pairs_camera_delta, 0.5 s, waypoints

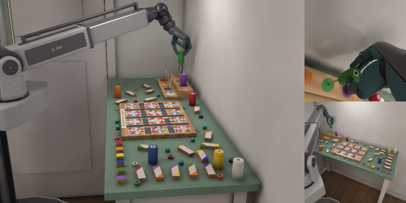R 146 -246 1765, -1 94 33, 99 5 -11, 24, tips 16 29 121, 23 68 123, 6 68 122, -8 29 64, -17 31 56. Base. Camera 557, 0 -94 -34

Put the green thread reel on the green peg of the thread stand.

position x=+1 y=+9 z=+11 rotation rx=+0.3 ry=+0.0 rz=-0.1 grip=-15 thumb thumb_x=+1 thumb_y=+16 thumb_z=-5 index index_x=-1 index_y=-8 index_z=-2 middle middle_x=+0 middle_y=-7 middle_z=-3 ring ring_x=+0 ring_y=+0 ring_z=-1 little little_x=+1 little_y=+0 little_z=+1 | base forward=+0 left=+0 turn_left=+0.0
